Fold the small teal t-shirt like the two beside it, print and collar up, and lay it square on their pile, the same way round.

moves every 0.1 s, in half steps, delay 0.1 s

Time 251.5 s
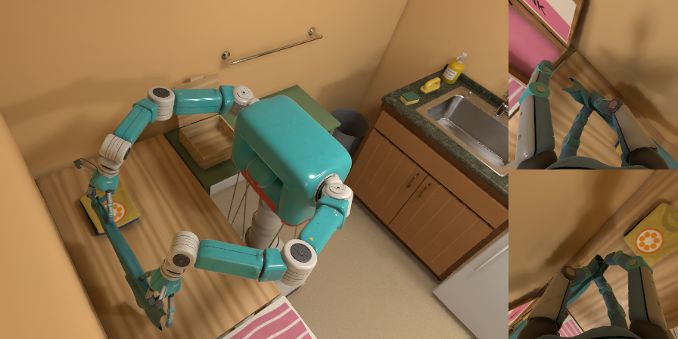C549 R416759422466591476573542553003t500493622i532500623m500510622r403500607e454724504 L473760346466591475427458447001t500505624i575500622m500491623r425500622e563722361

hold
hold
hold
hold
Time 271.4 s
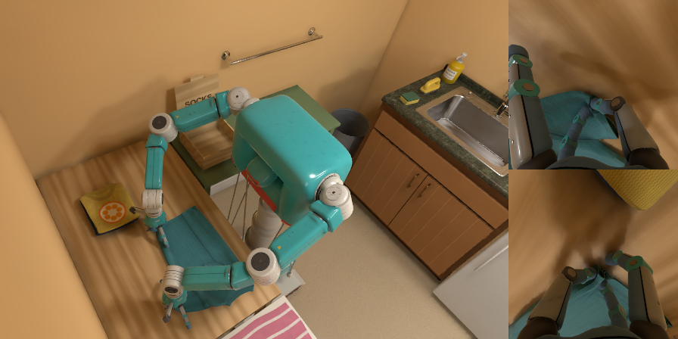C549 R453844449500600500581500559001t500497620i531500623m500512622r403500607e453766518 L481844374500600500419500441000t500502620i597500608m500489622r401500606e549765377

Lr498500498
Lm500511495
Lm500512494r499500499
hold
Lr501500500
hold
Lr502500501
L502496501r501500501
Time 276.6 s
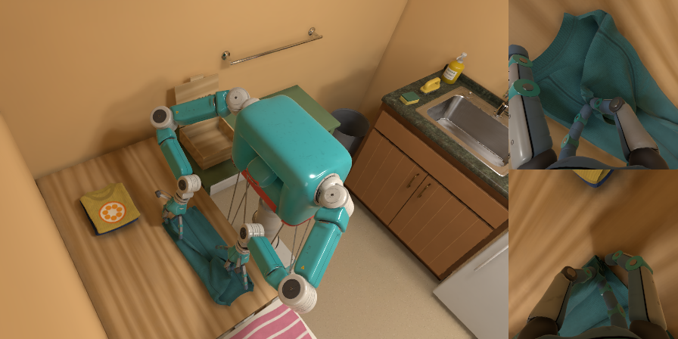C549 R464840457464589473572545552001t500496621i531500623m500510623r403500607e452769532 L529838408472594480424466445000t500503621i597500608m500490622r403500607e575766357

hold
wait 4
Rt500488501m500507500
hold
Rt500487501m500508500
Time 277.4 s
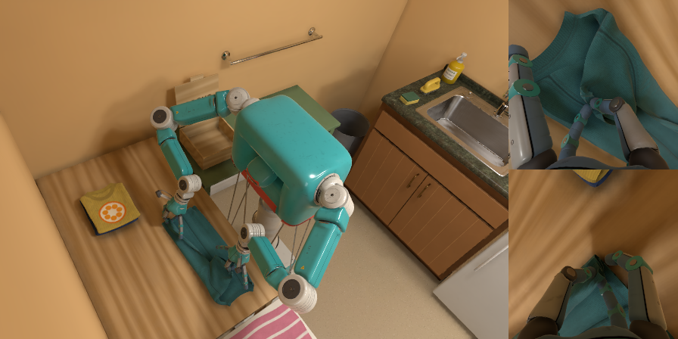C549 R464840457463589473572545552006t500491621i531500623m500511622r403500607e452769532 L529838409472594480424466445000t500503621i597500608m500490622r403500607e575766357

Rt500488501m500507501
Rt500492501
hold
hold
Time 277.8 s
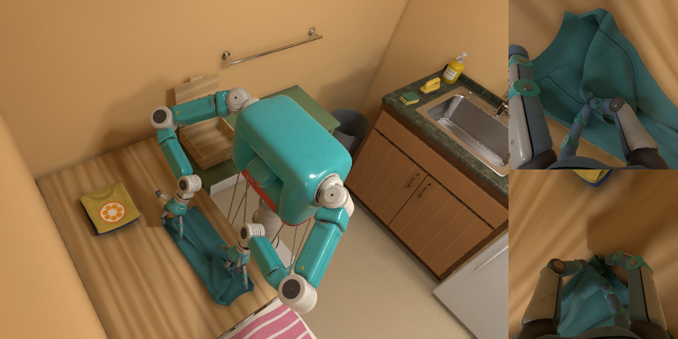C549 R464840457463589473572545552028t500477623i531500623m500519623r403500607e452769532 L529838409472594480424466445000t500503621i597500608m500490622r403500607e575766357

hold
hold
hold
hold
hold
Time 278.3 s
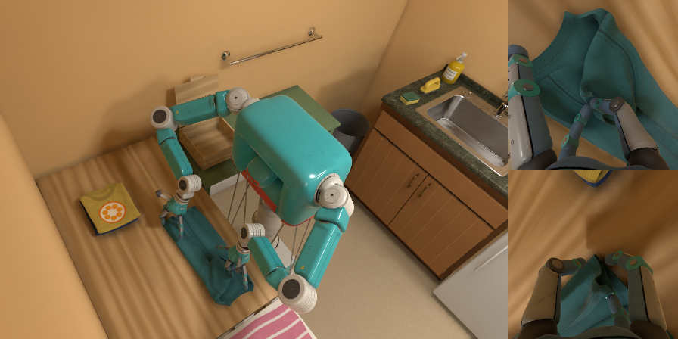C549 R464840457463589473572545552029t500477623i531500623m500520623r403500607e452769532 L529838409472594480424466445000t500503621i597500608m500490622r403500607e575766357

hold
Lt500512501m500493500
hold
Lt500513502m500492501
Lt500512502m500491502
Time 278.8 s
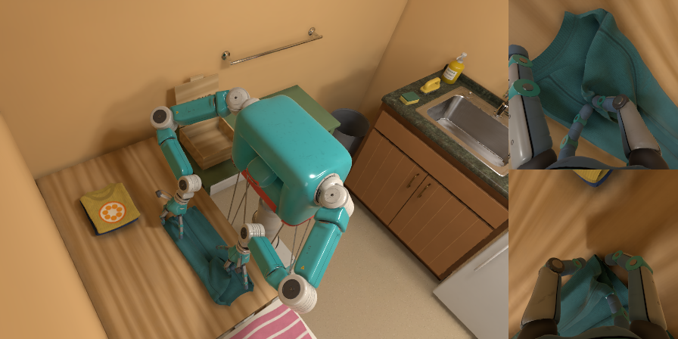C549 R464840457463589473572545552029t500477623i531500623m500520623r403500607e452769532 L529838409472594480424466445013t500513621i597500608m500486622r403500607e575766357

Lm500493501
hold
hold
Lt500501500
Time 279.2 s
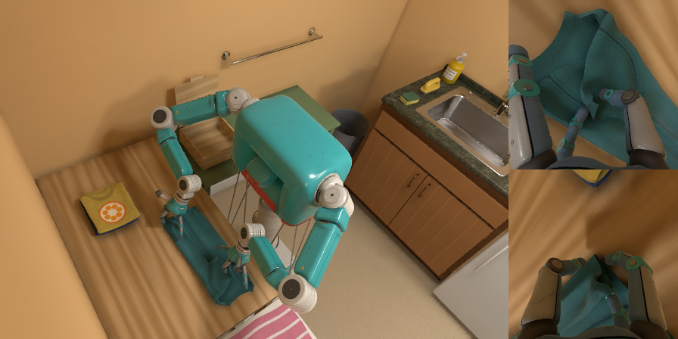C549 R464840457463589473572545552029t500477623i531500623m500520623r403500607e452769532 L529838409472594480424466445030t500523623i597500608m500479623r403500607e575766357

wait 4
R502498501501500498500 L502498501501500498500
R503496502503500495500 L503498502502500497500
R505496503507500490500 L503496502503500495500
R507496504510500488500 L505496503504500493500
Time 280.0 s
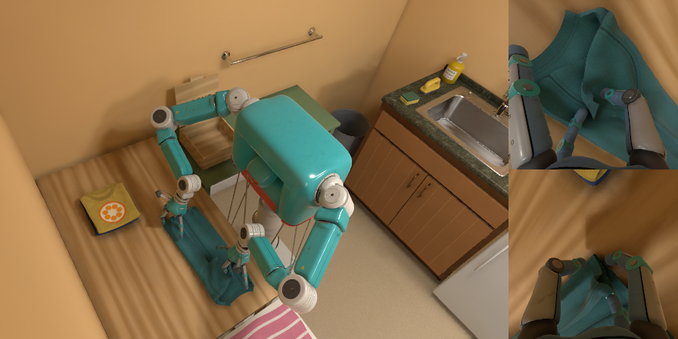C549 R465840458466591475574542553029t500477623i531500623m500520623r403500607e452769532 L529838409474595481423468445031t500523623i597500608m500478623r403500607e575765357

R508496505512500486500 L507496504505500492500
R510496507511500483500e495486492 L508496505507500493500
R512496508512500482500e494484494 L509496508507500493500
R512496510512500482500 L511494509507500490500
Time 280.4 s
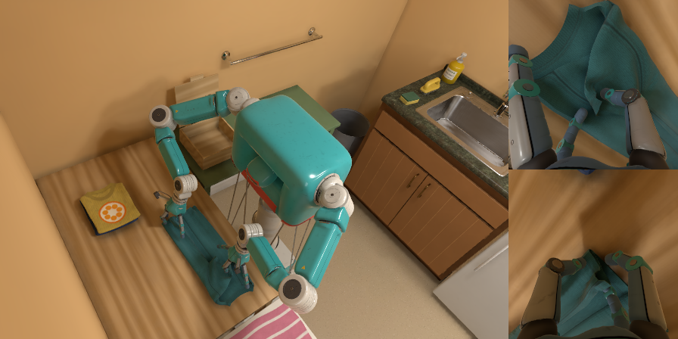C549 R467840459477596483578529556029t500477623i531500623m500520623r403500607e451766530 L531838410479597486422475443031t500523623i597500608m500478623r403500607e575764357

R515496510511498483500 L511494509507500490500
R516496513510498488500 L513496509505500492500
R518494512509500489500 L515496510505500492500
R520494513508500488500 L517494511505500492500e497492498
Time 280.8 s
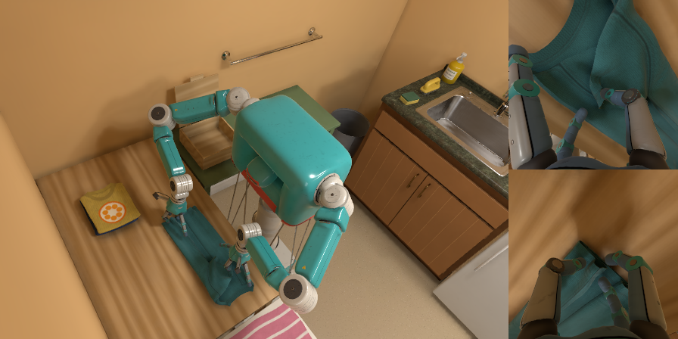C549 R470840462488599491580515558029t500477623i531500623m500520623r403500607e450765530 L533837412486599490420483443031t500523623i597500608m500478623r403500607e575764356

R517494514509500487500 L514492512505500492500
R514494512509500489500 L511492509507500493500
R510490507505500492500 L508488505507500493500
R508484505503500495500 L505484503504500493500
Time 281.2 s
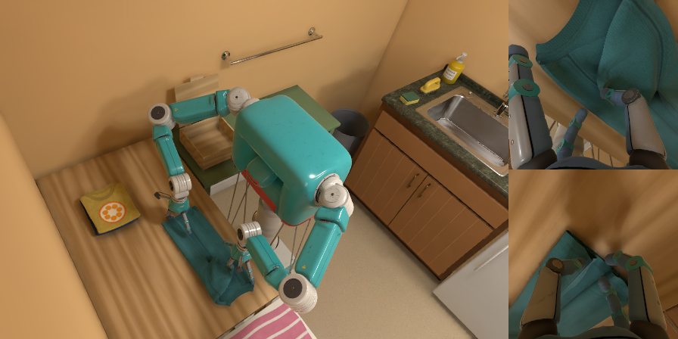C549 R474839464496600498581504559029t500477623i531500623m500520623r403500607e450764530 L536836414492600495419491442031t500523623i597500608m500478623r403500607e575762356

R506476506 L502476501503500495500
R505468503501500498500 L502470501502500497500
R504460501 L502464501502500497500
R503458502501500498500 L502460501503500495500
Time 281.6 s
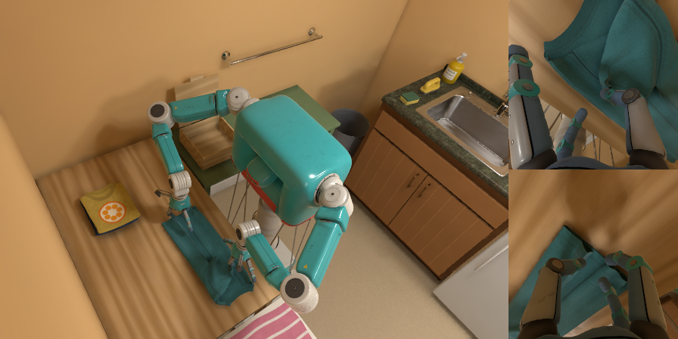C549 R475834465499600499581502558029t500477623i531500623m500520623r403500607e449761530 L537831414496600497419495442031t500523623i597500608m500478623r403500607e574758355

R502458504 L502458501503500495500
R503460502501500498500 L502462501502500497500
R502468501 L502470501
R502478501 L502478501501500498500
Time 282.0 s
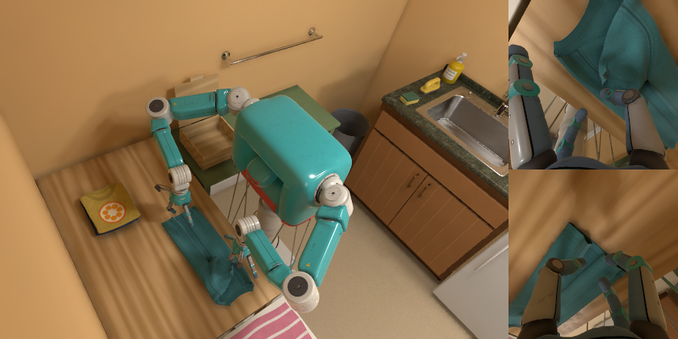C549 R475825465500600500581501558029t500477623i531500623m500520623r403500607e448757531 L537823414499600499419499442031t500523623i597500608m500478623r403500607e574753354

R502488501 L502488501
hold
hold
hold
hold
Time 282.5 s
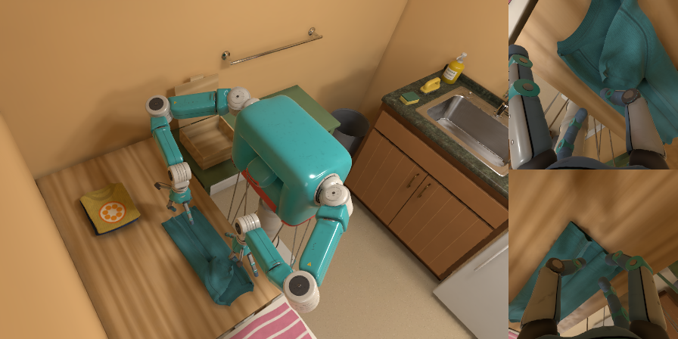C549 R475824465500600500581500558029t500477623i531500623m500520623r403500607e448756531 L537821414500600500419500442031t500523623i597500608m500478623r403500607e574753354

Li491500507m500498500
Li486500511
Li486500510
Li485500509
Li484500508
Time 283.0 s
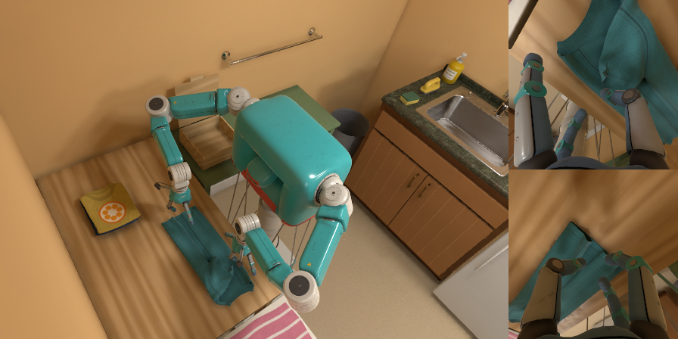C549 R475824465500600500581500558029t500477623i531500623m500520623r403500607e448756531 L537821414500600500419500442033t500523623i583500618m500477623r403500607e574753354

Li484500507
Li484500506
Li483500505
Li483500504
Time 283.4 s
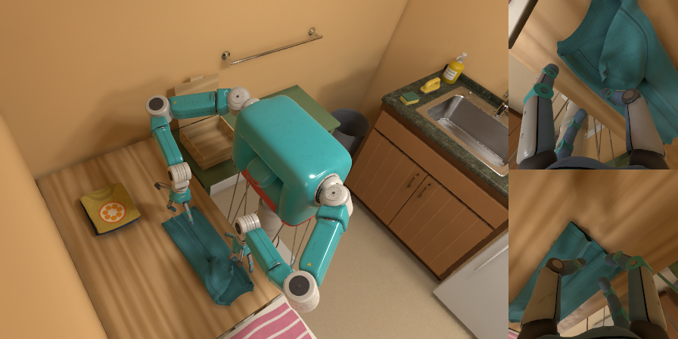C549 R475824465500600500581500558029t500477623i531500623m500520623r403500607e448756531 L537821414500600500419500442033t500523623i564500626m500476623r403500607e574753354

Li483500503
Li486500501
Li490500500
Ri510500500m500504500r505500504 Li493500499
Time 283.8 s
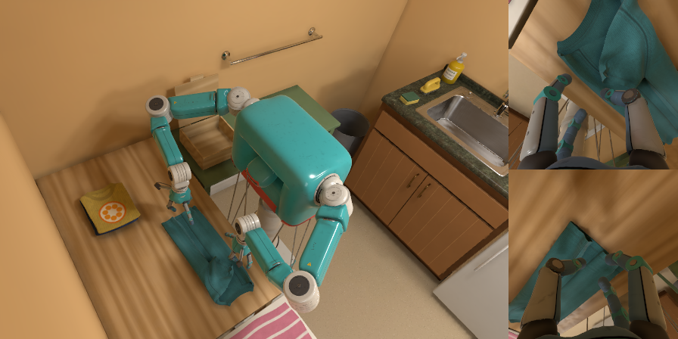C549 R475824465500600500581500558029t500477623i531500623m500520623r403500607e448756531 L537821414500600500419500442033t500523623i546500629m500476623r403500607e574753354

Ri516500501r513500510 Li493500499
Ri516500501m500503500r514500510 Li494500499
Ri516500500r515500509 Li494500498
Ri516500499r515500508 Li494500498
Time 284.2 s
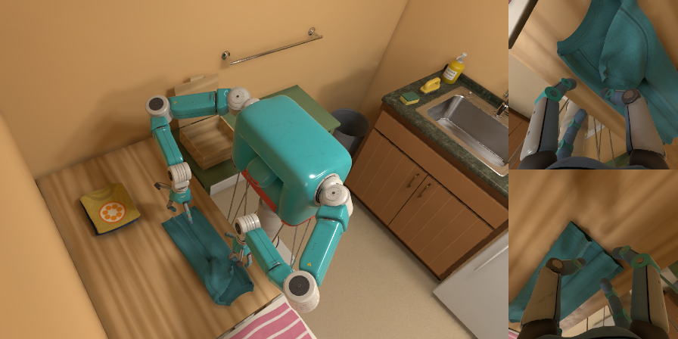C549 R475824465500600500581500558033t500477623i547500624m500523623r416500617e448756531 L537821414500600500419500442033t500523623i539500627m500476623r403500607e574753354

Ri516500498r516500507 Li495500498
Ri516500497r516500506 Li495500498
Ri516500496r517500505 Li495500498
Ri516500495r517500504 Li495500498
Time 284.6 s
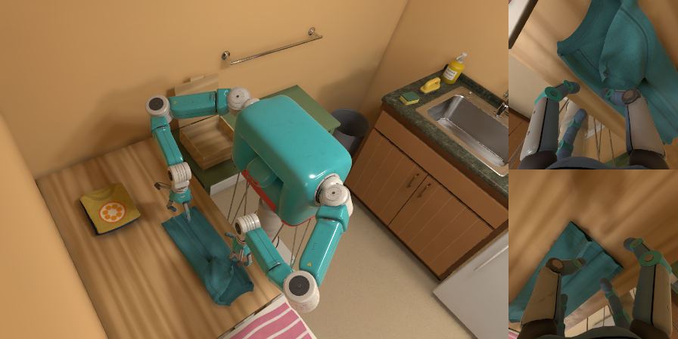C549 R475824465500600500581500558033t500477623i566500622m500523623r435500625e448756531 L537821414500600500419500442033t500523623i533500625m500476623r403500607e574753354

Ri516500494r517500503
Ri514500494r517500502
Ri511500495r516500501
Ri508500496r513500500
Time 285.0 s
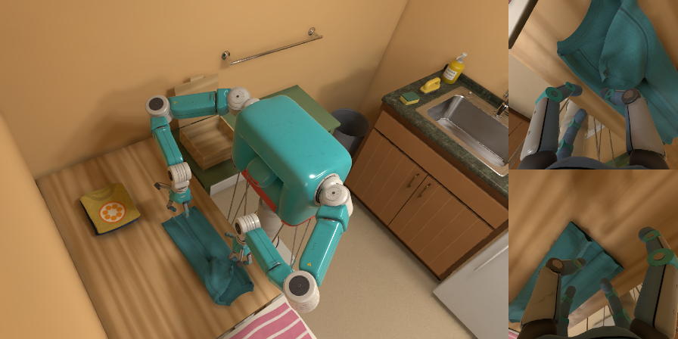C549 R475824465500600500581500558033t500477623i583500615m500523623r454500628e448756531 L537821414500600500419500442033t500523623i530500623m500476623r403500607e574753354

Ri507500497r509500499 B500500501
Ri506500497r506500498 B500500509
Ri505500497r505500498 B500500523
Ri506500496r505500498 B500500540
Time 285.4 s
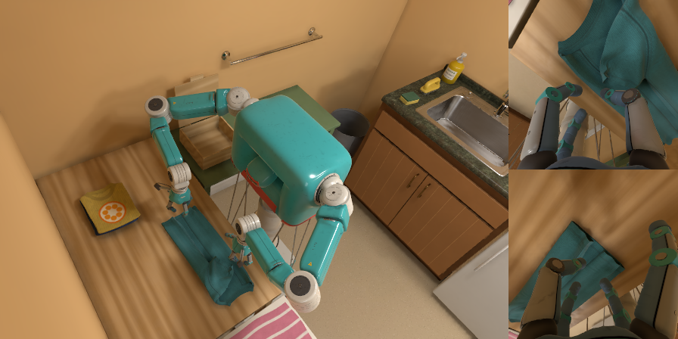C549 R475824463500600500580500561033t500477623i591500612m500523623r464500626e446756528 L538821414500600500420500439033t500523623i530500623m500476623r403500607e578753354

R503496499r505500498 L503498499500498500500 B500502554
Ri504500497r505500498 L501498498 B500503562
R500498497i502500498 B500505567
Rr502500499 B500507567
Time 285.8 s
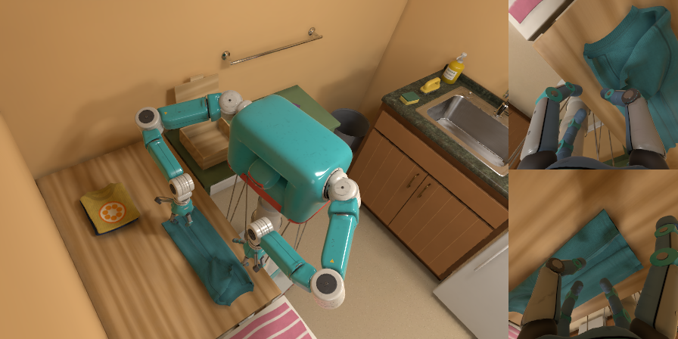C549 R480823447500600500567500574033t500477623i596500608m500523623r469500624e440756505 L551821410500600500433500426033t500523623i530500623m500476623r403500607e600753358

R500498500500498500500 L501498501 B501510561
B501512551
B500514537
R500498503 B500515523
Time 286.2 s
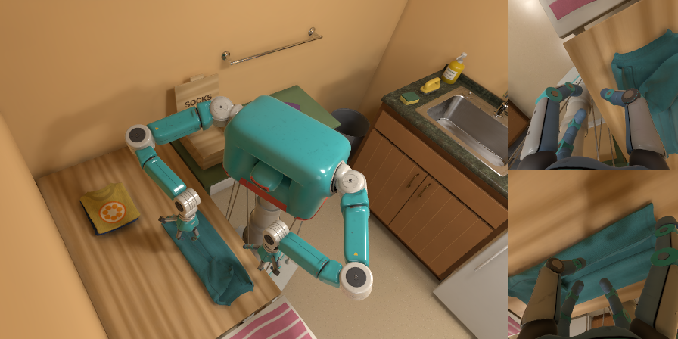C549 R486824434500600500555500584033t500477623i595500609m500523623r470500623e437756486 L562821408500600500445500416033t500523623i530500623m500476623r403500607e618753365

R502496506500502500500
R501496504 L500496503
hold
hold
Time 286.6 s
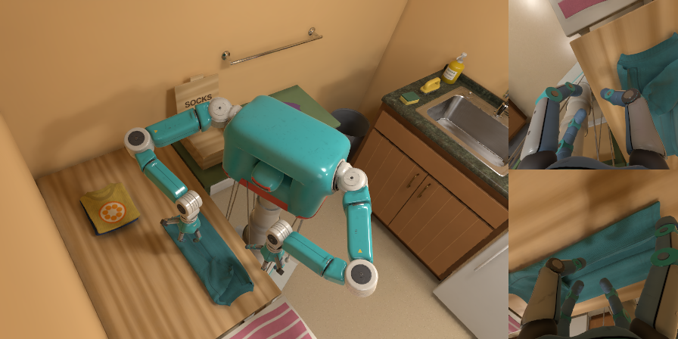C549 R487824433500600500554500584033t500477623i595500609m500523623r470500623e437756484 L563821409500600500447500415033t500523623i530500623m500476623r403500607e620753367

hold
hold
hold
R499496498500498500500 L500498500500502500500 B500500500
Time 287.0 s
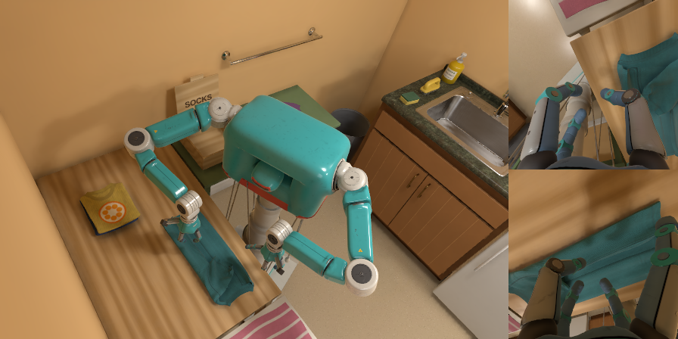C549 R487824433500600500554500584033t500477623i595500609m500523623r470500623e437756484 L563821409500600500447500415033t500523623i530500623m500476623r403500607e621753367

R499494496500496500500 L500498500500506500500
R501492494500492500500 L501496502498510501500
R496494491500492500500 L497498495498512501500
R495492486501490497500 L493498493500516500500
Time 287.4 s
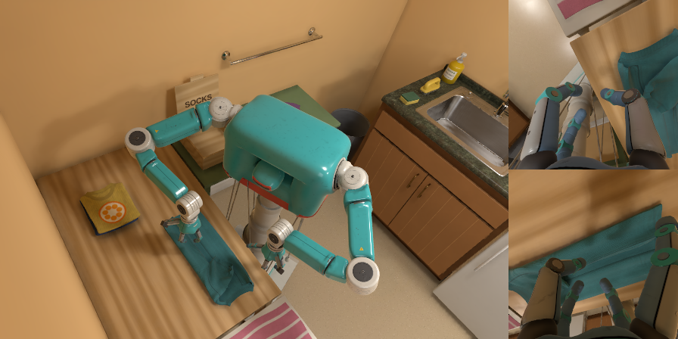C549 R487823431500600500549500587033t500477623i595500609m500523623r470500623e438755483 L563821409500600499442499419033t500523623i530500623m500476623r403500607e621752367

R497490485499486498500 L495496496500518500500
R500490483500484500500 L498496497498520501500
R501490480502482499500 L497498495498522501500
R500490476501480497500 L494498492500526500500
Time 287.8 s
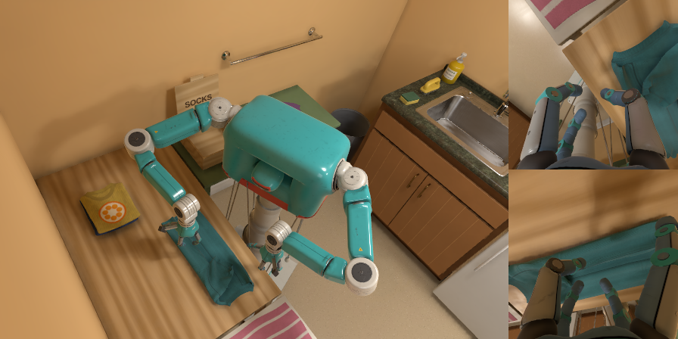C549 R486821427501600501539499592033t500477623i595500609m500523623r470500623e439754480 L562821407499600499430498429033t500523623i530500623m500476623r403500607e620751367

R502490472499480498500 L495498493500528500500
R505488469499478498500 L495498493498530501500
R508490465500474497500 L494498492498532501500
R509492464500474497500 L493498490498534501500
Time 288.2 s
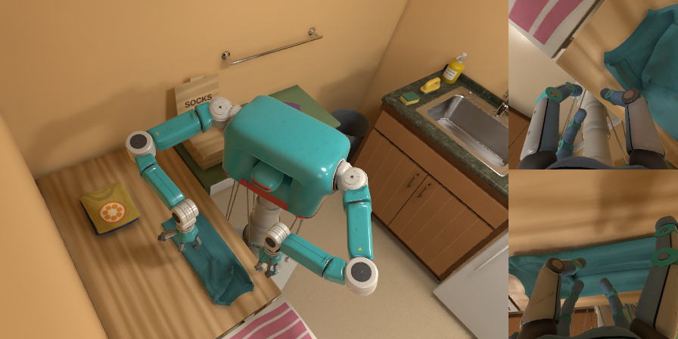C549 R486820420503600501522498598033t500477623i595500609m500523623r470500623e441753476 L560821405499600499415498447033t500523623i530500623m500476623r403500607e619750366

R510492466500474497500 L494498492497534500500
R511494468500474497500 L494496492497532500500
R514494468499474498500 L494496495498532501500e494486499
R515494470499476498500 L493498493498534501500
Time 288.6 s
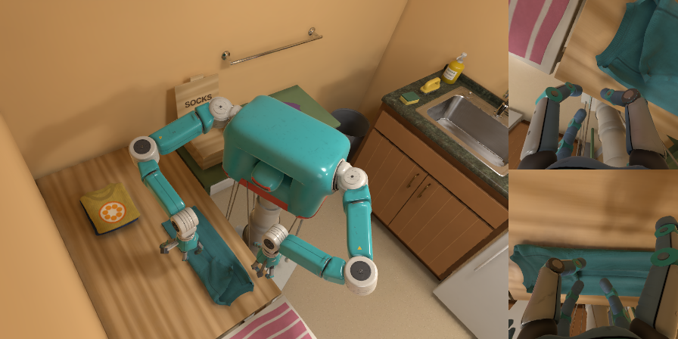C549 R489819412505600502502498600033t500477623i595500609m500523623r470500623e446753469 L558821403498600497405497470033t500523623i530500623m500476623r403500607e618747366

R517496469500476497500 L493498493498534501500
R517498469500474497500 L494498495498532501500
R520496469500474497500 L494496495498532501500
R524498468500478497500 L493496493498534501500
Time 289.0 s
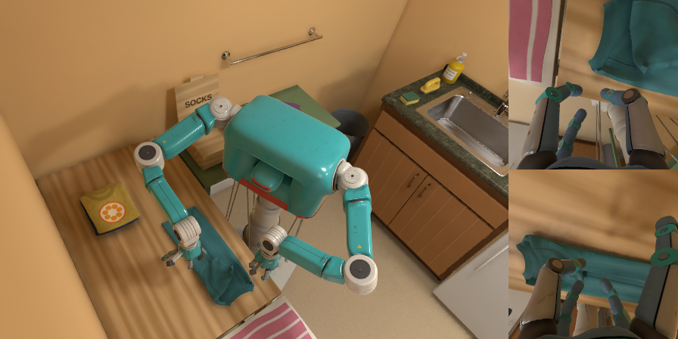C549 R493818405506600504483497598033t500477623i595500609m500523623r470500623e451753463 L557821401496600497400496495033t500523623i530500623m500476623r403500607e617746366

R528500466499480498500 L493498493498534501500
R532502463499478498500 L494500495498532501500
R537504459498478497500 L492502496497532500500
R540506460498480497500 L490504497497532500500
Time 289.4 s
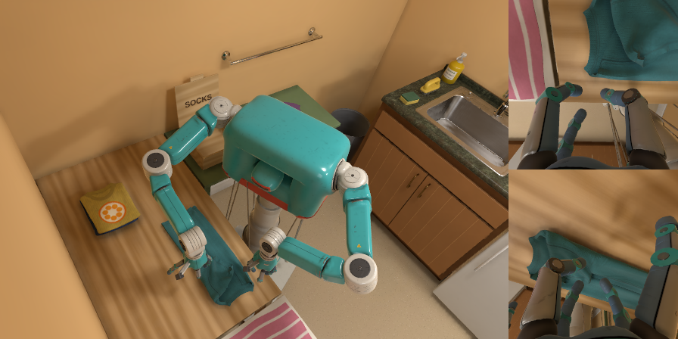C549 R499819396507600505467498594033t500477623i595500609m500523623r470500623e460754456 L555821399495600496402496521033t500523623i530500623m500476623r403500607e616745366

R541508461499480498500 L490506497497532500500
R542510463500480497500 L492506496496532501500
R541510464500480497500 L492508499496534501500
R535510470498480497500 L490510500497534500500e486494500
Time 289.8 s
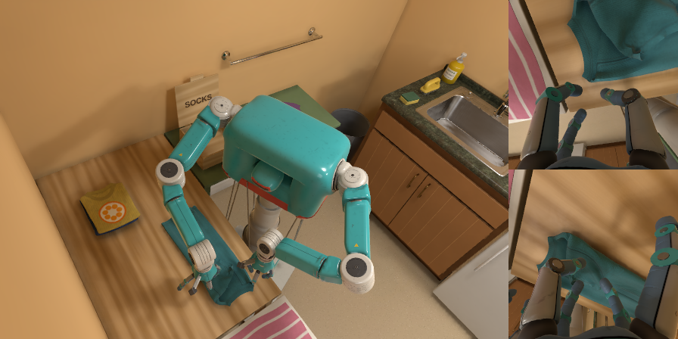C549 R508822387508599506452498588033t500477623i595500609m500523623r470500623e473756448 L553824399494600495411497545033t500523623i530500623m500476623r403500607e614745366

R531510478498480497500 L489512498497532500500
R526512484499488498500 L490512500498530501500
R524514488500494500500 L492512499498528501500
R519514492 L492512499497526500500
